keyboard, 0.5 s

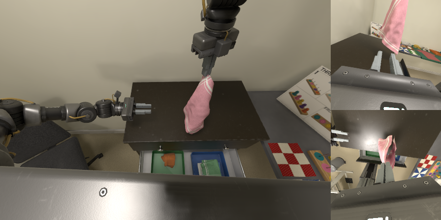R 136 281 334, 5 100 -6, 91 -2 41, 2. L -81 516 341, 100 6 3, 3 -5 -100, 23. Base. Camera 1050, 0 84 54, 100 0 0

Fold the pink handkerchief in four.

R> a1 w1 q20 j1 x1 L> d8 f1 s2 k1 e2 l1
